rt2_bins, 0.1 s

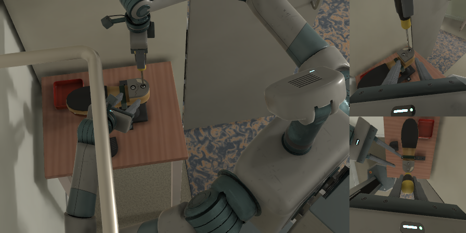R 594 13 342, 0 1 -100, 77 -64 -1, 31. L 570 95 218, 33 -73 -60, -91 -42 0, 50. Base. Camera -95 530 1586, 34 -33 -88, -68 -73 1

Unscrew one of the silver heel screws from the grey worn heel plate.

0 128 128 128 127 129 167 255 128 128 128 128 128 128 155 128 128 128
